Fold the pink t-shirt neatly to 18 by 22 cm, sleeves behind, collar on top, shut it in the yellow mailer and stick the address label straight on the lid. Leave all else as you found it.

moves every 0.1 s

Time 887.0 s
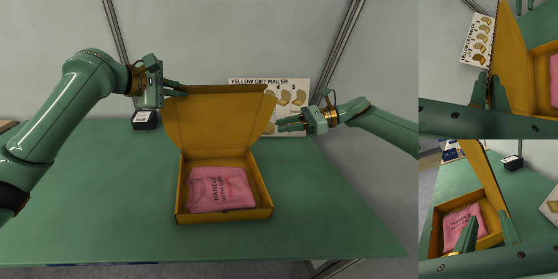C538 R557577368408534518519500598035e610551286 L483545362570537562500586449005e401567290 E500538

L500502499518500500500
L500501499518500500504
L500501498519500500500
L500502498519500499500
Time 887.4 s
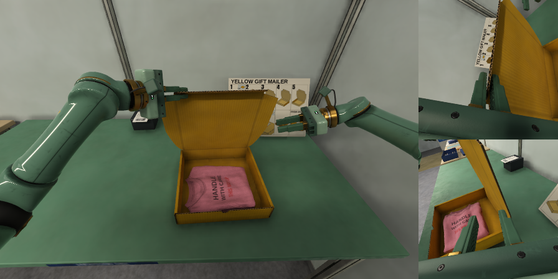C538 R557577368408534518519500598035e610551285 L483545362569520569500596472007e401576285 E500538

L501503499518500500500
L501503499518500500500
L500503500518501500500e504521487
L500503500518500500500
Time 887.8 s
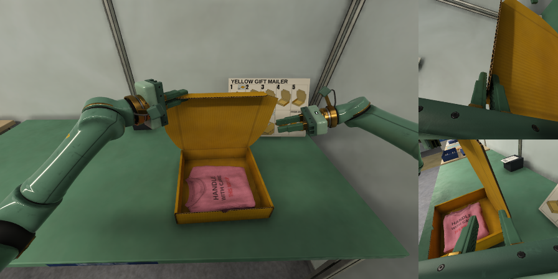C538 R557577368408535518519500598035e610551286 L483546362570502572500600498007e401585280 E500538

L500504500518500500500
L500504500518500500500
L500504501517500500500
L500504501517500500500
